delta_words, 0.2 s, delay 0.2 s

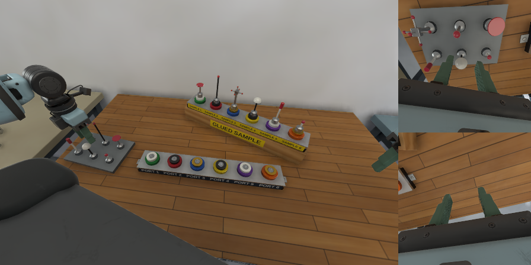R 475 342 217, 1 100 -1, 98 -1 -20, 51. L -392 409 386, 2 100 0, 86 -1 -51, 42. Base. Head 24 45. Camera 520, 0 71 71, 100 0 0

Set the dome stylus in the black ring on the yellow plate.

R right 0 L left 10 away 1 tipaway 0 B500500500
